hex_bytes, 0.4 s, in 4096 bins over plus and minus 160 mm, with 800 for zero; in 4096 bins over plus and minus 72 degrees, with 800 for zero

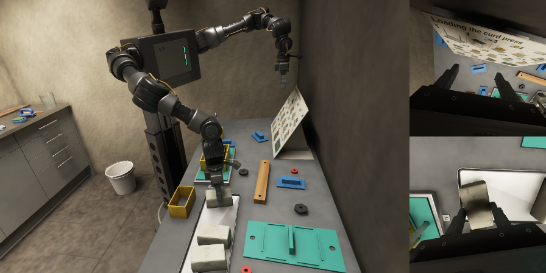R -24 629 752, 0 100 0, 2 0 -100, 56. L 390 368 1294, 1 100 0, -21 0 -98, 82. Base. Camera 1486, -6 44 90, 99 13 0

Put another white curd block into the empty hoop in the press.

8027FF79180080080082D800800800800800800405800800800
